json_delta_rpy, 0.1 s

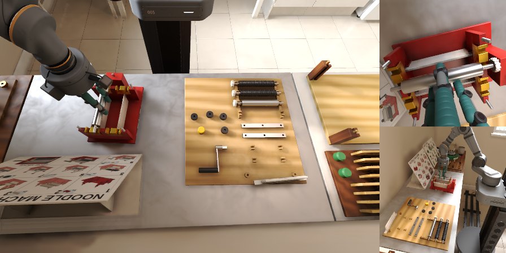R 469 -187 106, -2 2 -100, -90 -44 1, 37. Base. Camera 764 80 632, -37 3 -93, 3 100 2

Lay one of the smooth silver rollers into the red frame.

{"arm": {"position": {"x": 0.3, "y": 0.0, "z": -4.2}, "grip": 0.23}}
